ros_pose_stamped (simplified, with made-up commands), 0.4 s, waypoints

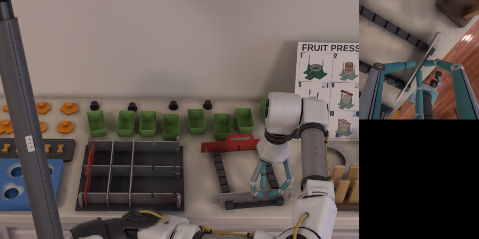R 225 -573 888, 0 0 -100, -97 23 0, 18, tips 0 -15 199, 14 8 199, -13 8 199. Base. Camera -563 -7 1980, 69 -27 -67, -34 -94 3
pose: {position: {x: 0.2253, y: -0.5726, z: 0.8876}, orientation: {x: -0.622, y: 0.783, z: -0.001, w: 0.002}}
gripper: {position: 0.0184}
thumb: {thumb_x: 0.0000, thumb_y: -0.0154, thumb_z: 0.1993}
index: {index_x: 0.0136, index_y: 0.0078, index_z: 0.1993}
middle: {middle_x: -0.0134, middle_y: 0.0083, middle_z: 0.1989}
base: {forward: 0.0000, left: 0.0000, turn_left: 0.000}

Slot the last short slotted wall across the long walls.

pose: {position: {x: 0.2254, y: -0.5723, z: 0.8870}, orientation: {x: -0.626, y: 0.780, z: -0.001, w: 0.002}}
gripper: {position: 0.0101}
thumb: {thumb_x: 0.0000, thumb_y: -0.0114, thumb_z: 0.1993}
index: {index_x: 0.0096, index_y: 0.0058, index_z: 0.1993}
middle: {middle_x: -0.0104, middle_y: 0.0063, middle_z: 0.1989}
